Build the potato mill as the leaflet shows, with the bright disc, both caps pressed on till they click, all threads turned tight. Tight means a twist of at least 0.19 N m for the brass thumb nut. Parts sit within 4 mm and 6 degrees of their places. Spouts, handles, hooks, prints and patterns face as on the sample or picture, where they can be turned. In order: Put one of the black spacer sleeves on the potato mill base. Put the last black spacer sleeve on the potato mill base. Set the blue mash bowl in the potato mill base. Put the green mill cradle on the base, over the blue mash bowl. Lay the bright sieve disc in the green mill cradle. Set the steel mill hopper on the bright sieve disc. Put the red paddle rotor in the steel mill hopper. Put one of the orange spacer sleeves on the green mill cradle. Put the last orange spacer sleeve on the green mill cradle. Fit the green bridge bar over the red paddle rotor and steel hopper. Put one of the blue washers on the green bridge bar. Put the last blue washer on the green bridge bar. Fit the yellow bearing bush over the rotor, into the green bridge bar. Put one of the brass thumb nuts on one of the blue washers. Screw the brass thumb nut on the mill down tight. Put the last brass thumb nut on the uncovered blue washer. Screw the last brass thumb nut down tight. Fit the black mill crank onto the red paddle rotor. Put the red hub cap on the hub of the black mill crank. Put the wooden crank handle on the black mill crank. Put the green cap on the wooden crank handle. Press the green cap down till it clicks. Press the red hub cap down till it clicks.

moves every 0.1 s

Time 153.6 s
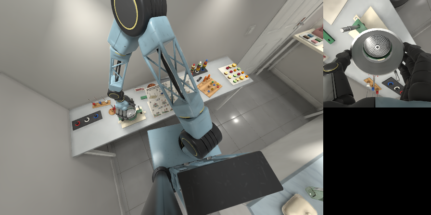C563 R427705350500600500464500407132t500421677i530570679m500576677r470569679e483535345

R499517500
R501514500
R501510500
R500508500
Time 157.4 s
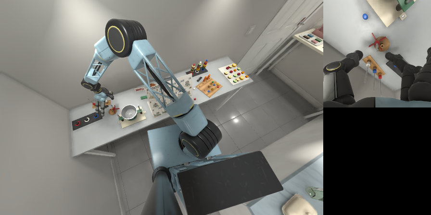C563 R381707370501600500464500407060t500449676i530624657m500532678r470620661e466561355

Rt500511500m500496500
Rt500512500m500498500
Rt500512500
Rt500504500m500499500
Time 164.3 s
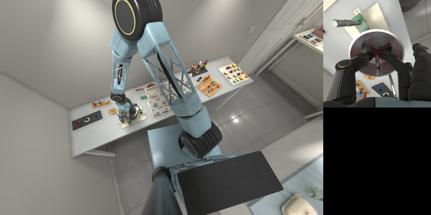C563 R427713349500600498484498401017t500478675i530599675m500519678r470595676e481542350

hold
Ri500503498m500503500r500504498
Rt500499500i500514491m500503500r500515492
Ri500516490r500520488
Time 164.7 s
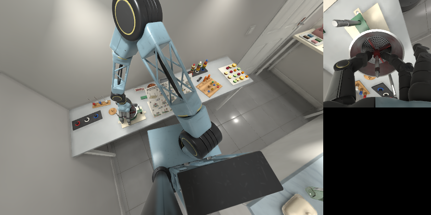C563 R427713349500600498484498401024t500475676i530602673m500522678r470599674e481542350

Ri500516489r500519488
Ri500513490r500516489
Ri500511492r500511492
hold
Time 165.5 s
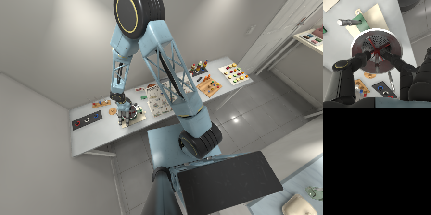C563 R427709349500600498484498401033t500471676i530624658m500527678r470622659e484539349

R501451500500508500500
R500442501500510500500
R501440501499510500500r500503497
R503440504499510500500
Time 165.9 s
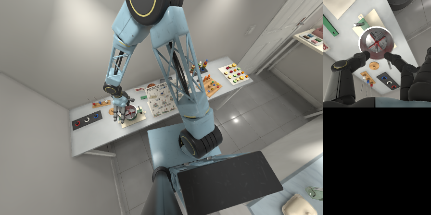C563 R427691349499600499474499403037t500469676i530624657m500529678r470622659e496526343

R507442508500510500500
R514445515500510499500
R522451521500509499500
R531462531499510500500
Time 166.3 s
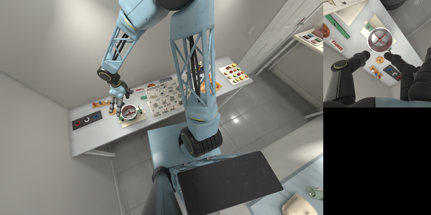C563 R431668353499600499461499408037t500469676i530624657m500529678r470622659e511515333

R537474537499510500500
R541488541499510499500
R542498542500510499500
R543506542500510499500
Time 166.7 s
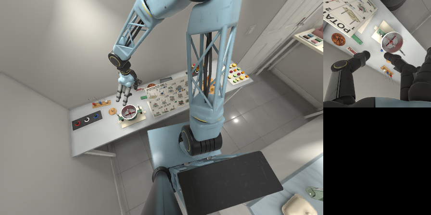C563 R448659370499600498448498415037t500469676i530624657m500529678r470622659e523511331

R543509542500510500500
R543511542501509500500
R542511542501510500500
R542511541501510499500
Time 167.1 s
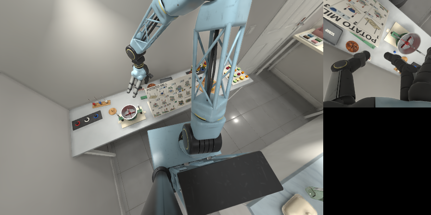C563 R465663387499600499437498422037t500469676i530624657m500529678r470622659e530513336

R542510541500510499500
R543511541500509499500
R542511541501509500500
R543511541501510500500
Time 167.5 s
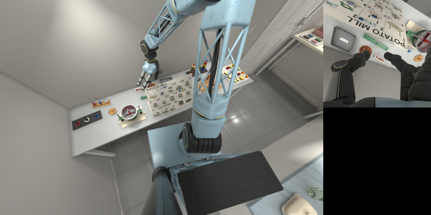C563 R482668403499600498427498431037t500469676i530624657m500529678r470622659e537516343

R542510541501510500500
R543511541501510499500
R542511541501509499500
R543511541501509500500
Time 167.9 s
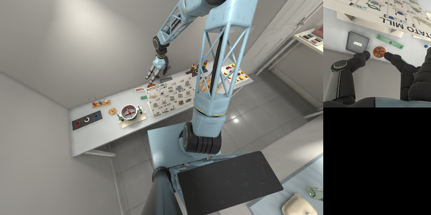C563 R499672420499600499418499442037t500469676i530624657m500529678r470622659e543522350

R543511539501510500500
R546512537500510500500
R546512535500510499500
R549513533501510499500
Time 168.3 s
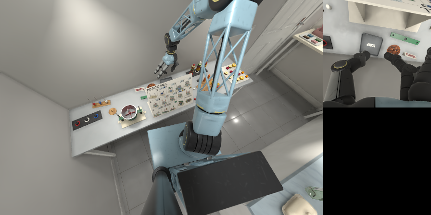C563 R515676433499600498412498452037t500469676i530624657m500529678r470622659e551528358

R550512530501509499500
R552512527501509500500
R553513524501510500500
R554514522501510500500
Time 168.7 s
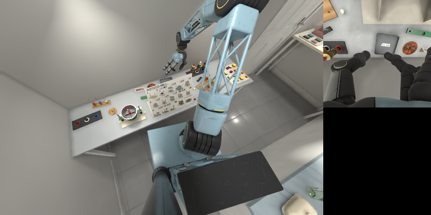C563 R536681445499600499407499464037t500469676i530624657m500529678r470622659e560535364

R555513519500510499500
R556513516500509499500
R556514514501509499500
R557514513501510500500
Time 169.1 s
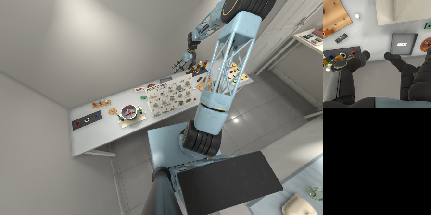C563 R558686452499600499403499477037t500469676i530624657m500529678r470622659e570542367

R557513513501510500500
R557514512500510500500
R557514511500509499500
R557514511501509499500
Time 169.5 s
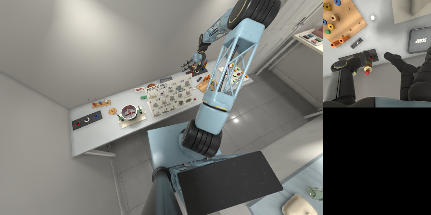C563 R581692457499600499400499491037t500469676i530624657m500529678r470622659e580550370

R557514512501509499500
R557514512501510499500
R557516512500510500500
R555518512500510500500
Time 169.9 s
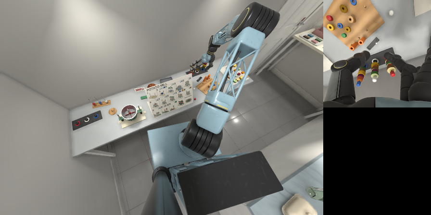C563 R604698462500600500400500504037t500469676i530624657m500529678r470622659e590560372

R555520511501510499500
R551524511501509499500
R546527509501508499500
R532528507500507499500
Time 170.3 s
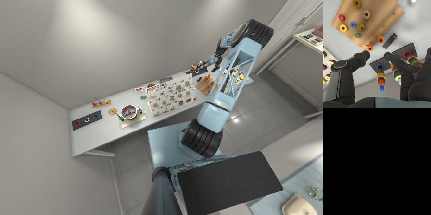C563 R628708467499600499402499519037t500469676i530624657m500529678r470622659e599574376

R518525504501505499500
R505515501501503499500
hold
hold
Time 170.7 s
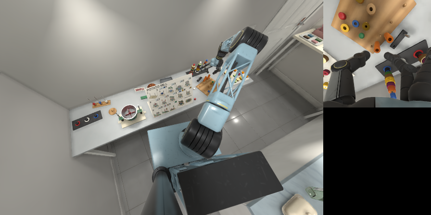C563 R632715468500600500403500524037t500469676i530624657m500529678r470622659e601581377

hold
hold
hold
R499500500
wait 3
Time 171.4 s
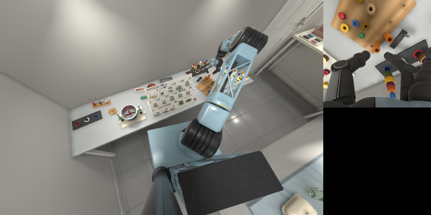C563 R632715468500600500403500524037t500469676i530624657m500529678r470622659e601580377

R499509500
R499519500
R499525500
R500522500
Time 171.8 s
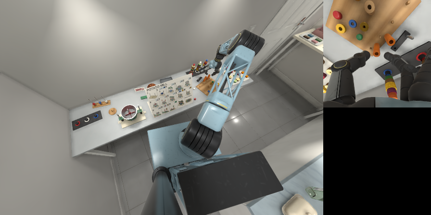C563 R632722468500600500403500524037t500469676i530624657m500529678r470622659e601585379

R500513500
R500505500
hold
hold
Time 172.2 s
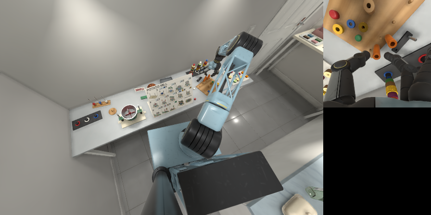C563 R632724468500600500403500524037t500469676i530624657m500529678r470622659e601587380

Rt500503500m500496500r500503497
Rt500506500m500493500
R500499501t500510500m500490500
Rt500511500m500489500r500503497
Rt500502500m500496499r500503497
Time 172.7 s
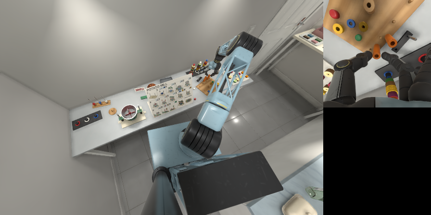C563 R632724468500600500403500524020t500477676i530624657m500520678r470621660e601587380

Rt500505499i500495504m500492497r500500499
Rt500507497i500493506m500487494r500497503
Rt500509497i500493506m500486495r500494505
R500495499t500509497i500492506r500493505
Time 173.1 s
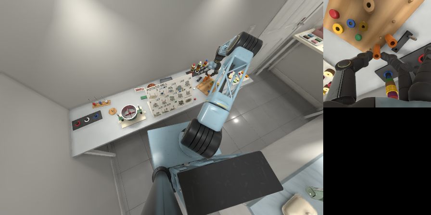C563 R632724468500600500403500524016t500478675i530619662m500518677r470617664e601587380

R499485499i500492506r500493505
R496471499500501500500i500492506r500494504
R492457499500502500500i500492505r500493504
R484450497500504500500i500492505r500493504
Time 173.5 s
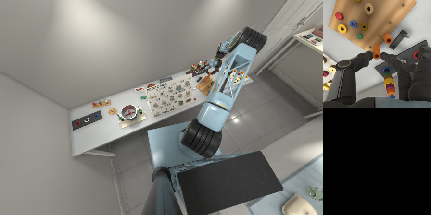C563 R631717468500600500403500525016t500479675i530611668m500518677r470610669e600579377

R476447495500504500500i500492505r500493504
R466452492499504501500i500492505r500493504
R458459490499505501500
R451468489499505500500
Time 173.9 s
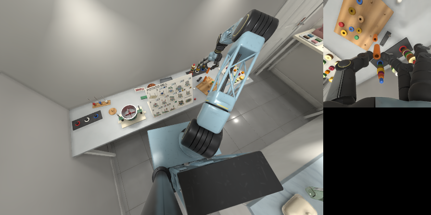C563 R618695465500600501405500531016t500479675i530600674m500518677r470601674e592561372

R447475488499505500500i500499500r500497501
R444481487499504500500
R443486487499505501500
R442488486499505501500i500498501r500497501
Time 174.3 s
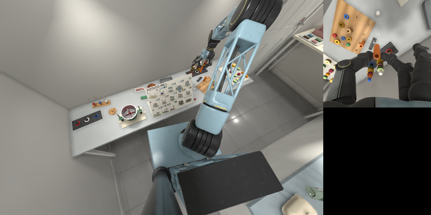C563 R596687460500600500407500537016t500479675i530599675m500518677r470598675e579548369

R442489487499505500500
R442490487500504500500i500496501r500497501
R442490487500504500500
R442490486499504501500
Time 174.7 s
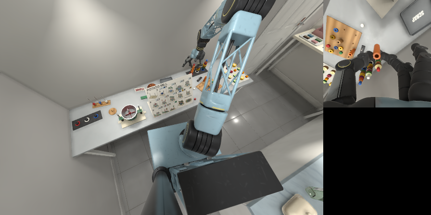C563 R576683455501600501409500543016t500479675i530596676m500518677r470595676e567539366

R441489486499505501500
R441490487500505500500
R442490487500504500500
R442489486499504500500
